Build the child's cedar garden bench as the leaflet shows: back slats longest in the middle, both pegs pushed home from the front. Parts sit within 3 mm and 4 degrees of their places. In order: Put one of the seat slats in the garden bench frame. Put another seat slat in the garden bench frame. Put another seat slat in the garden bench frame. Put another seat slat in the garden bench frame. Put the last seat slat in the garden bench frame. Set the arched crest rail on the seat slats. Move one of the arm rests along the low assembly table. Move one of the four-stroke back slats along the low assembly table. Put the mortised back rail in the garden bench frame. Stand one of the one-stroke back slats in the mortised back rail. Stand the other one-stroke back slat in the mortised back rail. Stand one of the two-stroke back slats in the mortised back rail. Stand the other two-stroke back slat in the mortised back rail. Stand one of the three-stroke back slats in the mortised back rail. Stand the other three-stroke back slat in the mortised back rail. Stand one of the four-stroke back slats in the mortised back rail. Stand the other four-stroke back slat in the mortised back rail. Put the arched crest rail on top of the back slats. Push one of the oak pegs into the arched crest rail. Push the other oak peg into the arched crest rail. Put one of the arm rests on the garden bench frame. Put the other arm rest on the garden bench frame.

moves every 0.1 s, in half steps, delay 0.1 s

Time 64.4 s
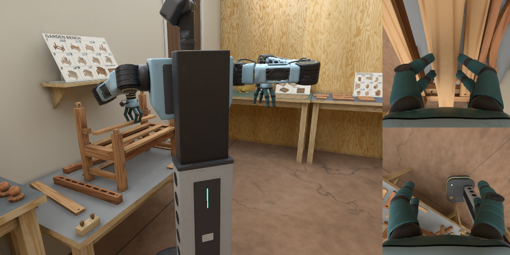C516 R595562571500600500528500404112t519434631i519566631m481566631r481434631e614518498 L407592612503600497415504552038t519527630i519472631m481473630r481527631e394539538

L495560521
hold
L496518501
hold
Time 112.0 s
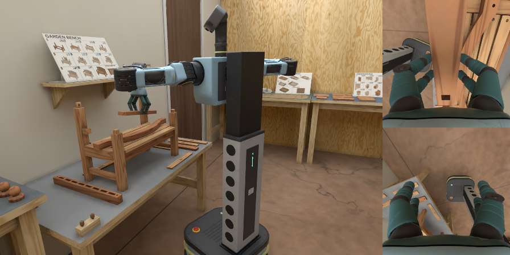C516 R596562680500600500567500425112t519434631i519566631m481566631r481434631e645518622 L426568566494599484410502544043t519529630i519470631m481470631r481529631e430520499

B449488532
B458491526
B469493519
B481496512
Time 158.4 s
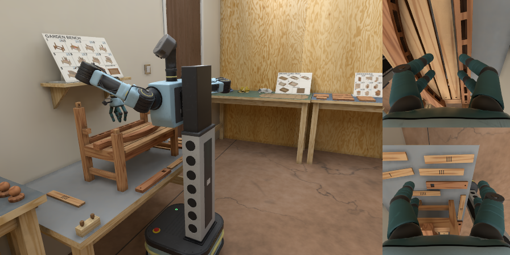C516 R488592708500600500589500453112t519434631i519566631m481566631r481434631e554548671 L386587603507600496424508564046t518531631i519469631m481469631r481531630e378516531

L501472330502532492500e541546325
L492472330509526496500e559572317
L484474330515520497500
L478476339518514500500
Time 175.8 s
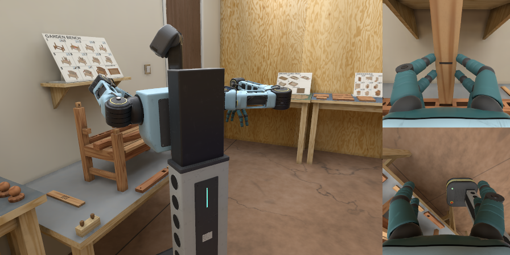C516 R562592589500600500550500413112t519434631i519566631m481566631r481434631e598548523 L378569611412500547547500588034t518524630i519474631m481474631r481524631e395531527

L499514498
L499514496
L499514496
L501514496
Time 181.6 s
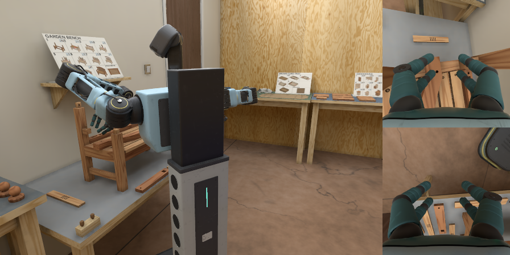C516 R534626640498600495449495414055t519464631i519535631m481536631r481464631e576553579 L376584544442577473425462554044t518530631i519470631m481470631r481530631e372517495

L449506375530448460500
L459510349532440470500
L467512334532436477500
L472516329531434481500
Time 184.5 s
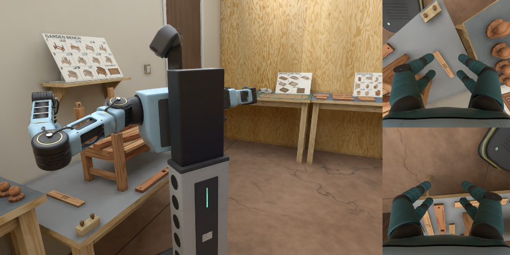C516 R533625640498600495449495414055t519464631i519535631m481536631r481464631e575554581 L359591471500600500414500449044t518530631i519470631m481470631r481530631e396562410

R503504505 B529476534
B536471542
B542466550
R500500500 B548462556
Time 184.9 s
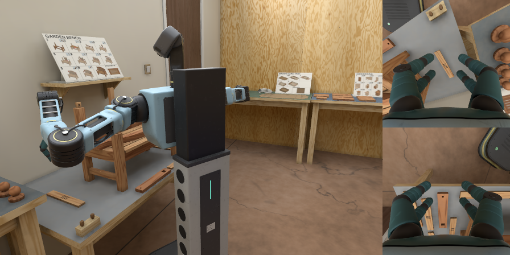C516 R521626658498600495457495410055t519464631i519535631m481536631r481464631e568554603 L363591474500600500419500442044t518530631i519470631m481470631r481530631e406562416

B552459561
B556457564
B557456565
B557456566
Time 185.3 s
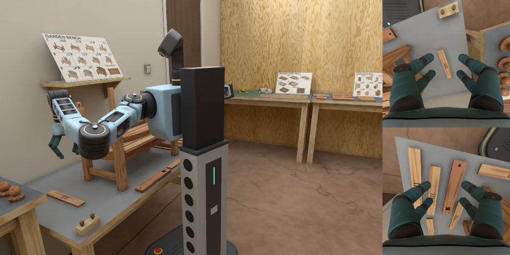C516 R495626688499600495473495404055t519464631i519535631m481536631r481464631e550554641 L370591480500600500430500429044t518530631i519470631m481470631r481530631e421562430

B556456565
B555458563
B551460559
B546464554
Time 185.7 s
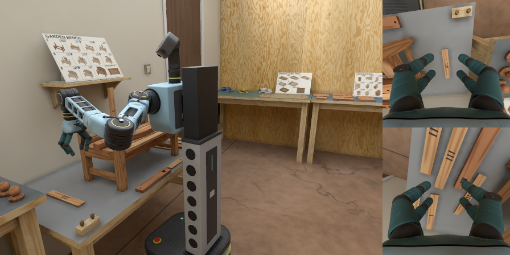C516 R460626715500600495491495401055t519464631i519535631m481536631r481464631e523554679 L376591487500600500444500417044t518530631i519470631m481470631r481530631e435562448

B540468548
B534473540
B527478531
B519484522
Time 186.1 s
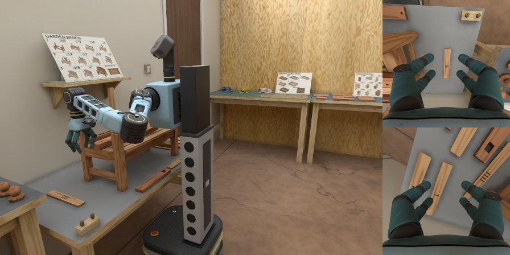C516 R430626730501600495505495400055t519464631i519535631m481536631r481464631e498554703 L379591493500600500456500410044t518530631i519470631m481470631r481530631e444562462

B510491513
hold
hold
hold
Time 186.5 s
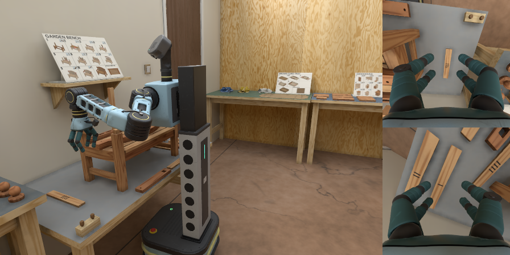C516 R421626734501600495510495401055t519464631i519535631m481536631r481464631e490553710 L380591495500600500460500408044t518530631i519470631m481470631r481530631e446562467

hold
hold
hold
hold
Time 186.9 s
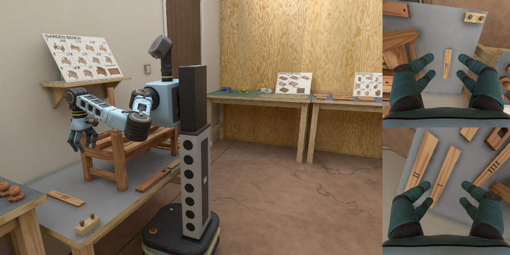C516 R421626734501600495509495401055t519464631i519535631m481536631r481464631e490554710 L379591495500600500460500408044t518530631i519470631m481470631r481530631e446562467

hold
R487520501504512501500
R472540506506526499500
R454556512508544500500
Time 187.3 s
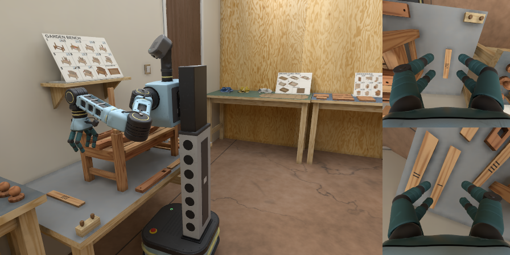C516 R421626734501600495509495400055t519464631i519535631m481536631r481464631e490554710 L380591495500600500460500408044t518530631i519470631m481470631r481530631e446562467

R440560519508554500500
R437568522506556501500
R442574521506552501500
R458576515503540503500
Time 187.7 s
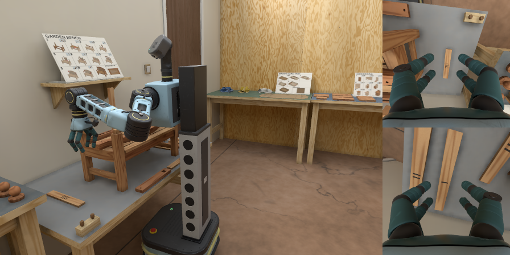C516 R413635737501600498484498401055t519464631i519535631m481536631r481464631e480558710 L380591495500600500460500408044t518530631i519470631m481470631r481530631e446562467

R473568510503526503500
R487548505
R496526501
hold
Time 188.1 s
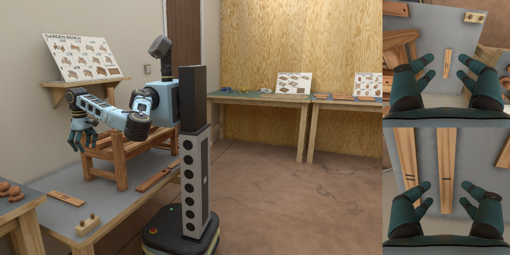C516 R407646739500600499467499406055t519464631i519535631m481536631r481464631e471563708 L380591495500600500460500408044t518530631i519470631m481470631r481530631e446562467

hold
hold
R502524500
R500548498
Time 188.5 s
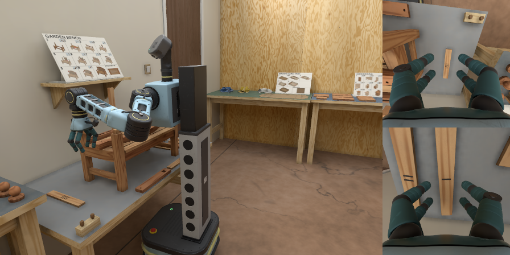C516 R407647739500600500466500406055t519464631i519535631m481536631r481464631e471563708 L380591495500600500460500408044t518530631i519470631m481470631r481530631e446562467

R500564498
R500564498500502500500
R502556499
R502546499
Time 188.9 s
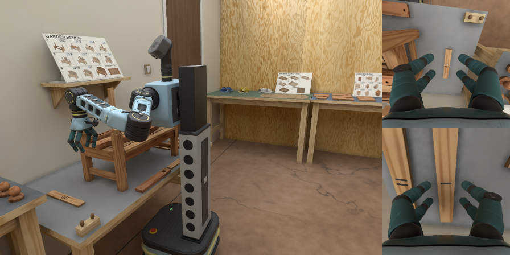C516 R406655739500600499466500406055t519464631i519535631m481536631r481464631e467567706 L380591495500600500460500408044t518530631i519470631m481470631r481530631e446562467

R502532500502500500500
hold
hold
hold
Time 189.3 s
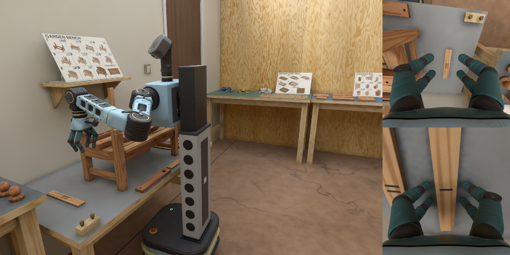C516 R407661739500600500466500406055t519464631i519535631m481536631r481464631e465570705 L380591495500600500460500408044t518530631i519470631m481470631r481530631e446562467

hold
Rt500506500i500494500m500494500r500506500
Rt500512500i500488500m500488500r500512500
Rt500512500
Rt500512500i500488500m500488500r500512500
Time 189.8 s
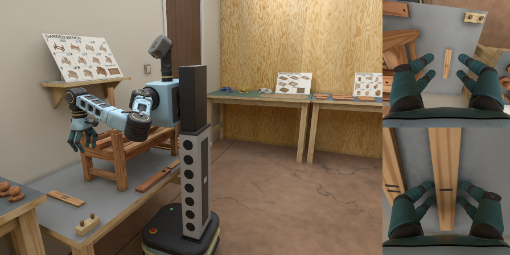C516 R406661739500600500466500406047t519469631i519532631m481532631r481468631e465570705 L380591495500600500460500408044t518530631i519470631m481470631r481530631e446562467

Rt500504499i500494499m500494499r500506499
Rt500511496i500483495m500483495r500516495
Rt500519492i500471488m500471488r500528488
Rt500521492i500468486m500468486r500530487
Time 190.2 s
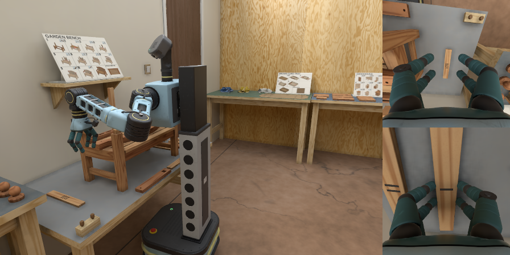C516 R406661738500600500466500406035t519475631i519526631m481526631r481475631e465570705 L380591495500600500460500408044t518530631i519470631m481470631r481530631e446562467

R504500501t500519493
R504478501i500469487
R503452503
R507418504496506499500
R515392506490512500500
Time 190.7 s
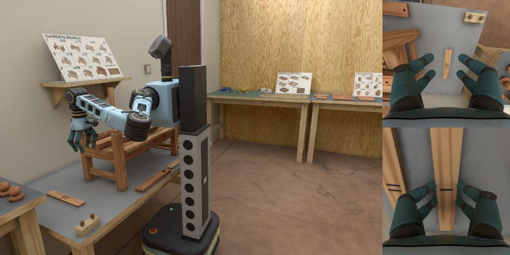C516 R407659739500600500466500406034t519476630i519526631m481525631r481476631e466569705 L379591495500600500460500408044t518530631i519470631m481470631r481530631e446562467

R528368513477526501500
R542350522467540503500
R553340529456552502500
R557338530450558503500
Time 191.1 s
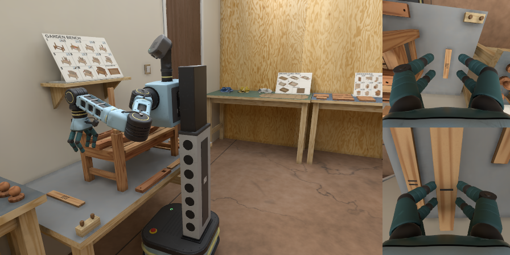C516 R410641740499600492456493411034t519476630i519526631m481525631r481476631e473562709 L380591495500600500460500408044t518530631i519470631m481470631r481530631e446562467

R547338527447560506500
R534338522446562510500
R515338516447562514500
R498336510449564517500
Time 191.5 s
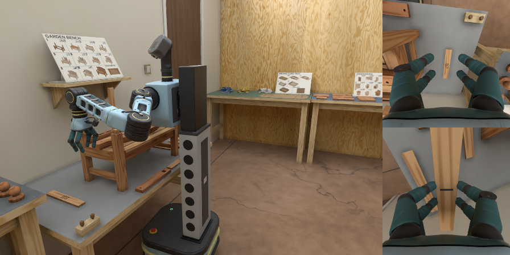C516 R417617744490594469432470433034t519476630i519526631m481525631r481476631e478556710 L380591495500600500460500408044t518530631i519470631m481470631r481530631e446562467

R483334504450564521500
R471334501453562524500
R464340498457560525500
R460352497462556524500
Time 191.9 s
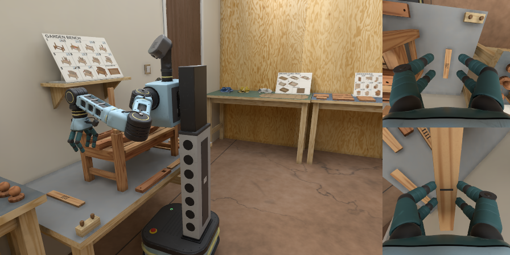C516 R415595745470584454419452465033t519476630i519526631m481525631r481476631e479551711 L380591495500600500460500408044t518530631i519470631m481470631r481530631e446562467

R460372495466548521500e516476500
R464394494471538518500e515480497
R475428494480526514500
hold
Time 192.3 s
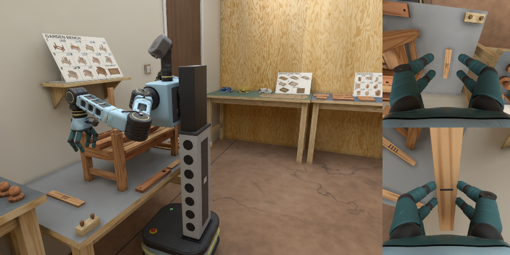C516 R409573745448570451420439499033t519476630i519526631m481525631r481476631e481547711 L380591495500600500460500408044t518530631i519470631m481470631r481530631e446562467

hold
hold
hold
hold
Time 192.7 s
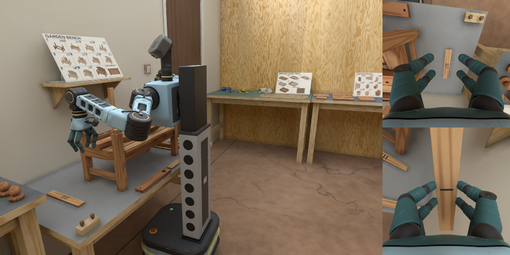C516 R406566745440564452424436510033t519476630i519526631m481525631r481476631e483546711 L380591495500600500460500408044t518530631i519470631m481470631r481530631e446562467

hold
B495504498
B486511495
B475520491
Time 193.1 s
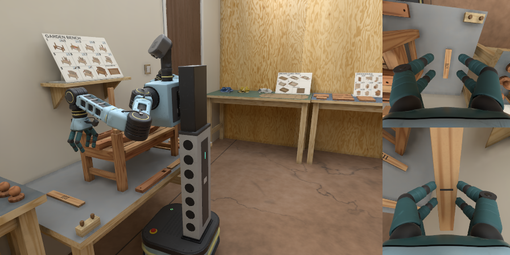C516 R407567744440564452424436510033t519476630i519526631m481525631r481476631e483546710 L380591495500600500460500408044t518530631i519470631m481470631r481530631e446562466

B466527487
B458533484
B452538482
B448541481
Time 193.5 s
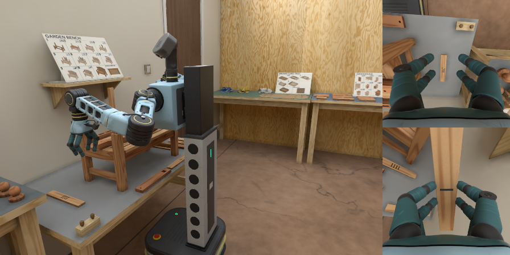C516 R422566730438564454424436513033t519476630i519526631m481525631r481476631e496546695 L386591481500600500457500410044t518530631i519470631m481470631r481530631e450562453

B447542480
B448542480
B451539481
B456535483
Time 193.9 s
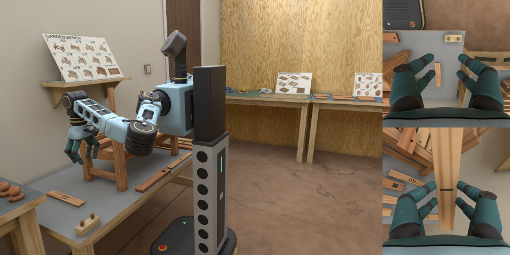C516 R443566708436564458425436517034t519476630i519526631m481525631r481476631e514546670 L393591462500600500452500413044t518530631i519470631m481470631r481530631e455562431

B463529486
B472523489
R499502504 B482514493
B492506497
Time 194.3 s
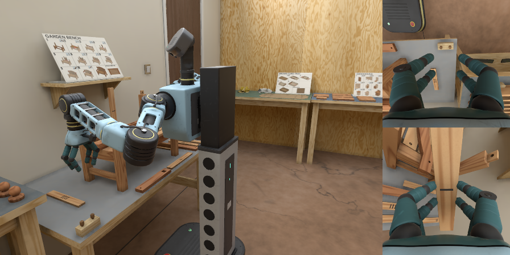C516 R456565693434564461426436519034t519476630i519526631m481525631r481476631e527546650 L397591449500600500449500414044t518530631i519470631m481470631r481530631e458562414

hold
hold
hold
hold
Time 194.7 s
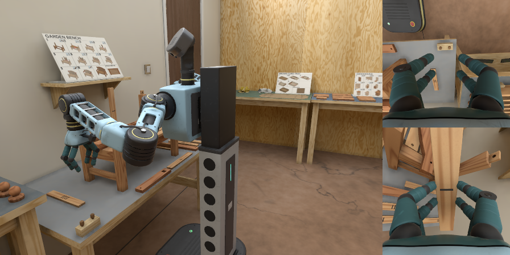C516 R457566693434564461426436520034t519476630i519526631m481525631r481476631e529546648 L397591449500600500448500415044t518530631i519470631m481470631r481530631e458562412

hold
R493492484495506503500
R484490474488512507500
R476486462481516510500
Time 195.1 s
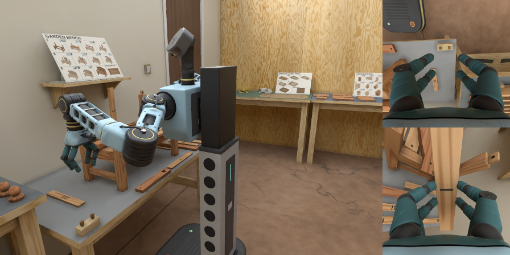C516 R457566691433563461426436522034t519476630i519526631m481525631r481476631e529546648 L397591448500600500448500415044t518530631i519470631m481470631r481530631e458562412

R474482453479518512500
R466478443474524515500
R455474428467528519500
R445470411460536523500
